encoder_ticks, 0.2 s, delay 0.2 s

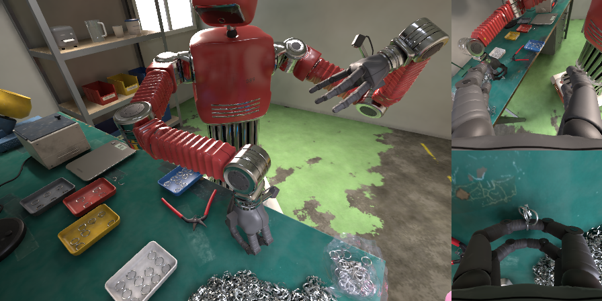R joints 98 17 -84 67 -98 91 -157, 666 -90 696, 0 0 -100, 89 45 0, 0, tips 18 -6 130, 18 8 130, -18 6 131, -18 -5 131. L joints 67 45 -15 110 -61 94 -142, 479 165 963, -8 -86 -50, -93 25 -29, 126, tips 18 74 147, 18 -74 147, -18 -74 147, -18 74 147. Torso joints 212. Camera 979 -168 1207, -81 10 -58, 17 98 -6
3158,2245,1090,2814,935,3079,260,0,18,-6,130,18,8,130,-18,6,131,-18,-5,131,2812,2555,1875,3299,1349,3114,434,126,18,74,147,18,-74,147,-18,-74,147,-18,74,147,212

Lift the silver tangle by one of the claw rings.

3175,2246,1097,2817,946,3097,261,0,18,6,121,18,-10,117,-18,-15,116,-18,15,116,2812,2555,1875,3299,1349,3114,434,126,18,74,147,18,-74,147,-18,-74,147,-18,74,147,212
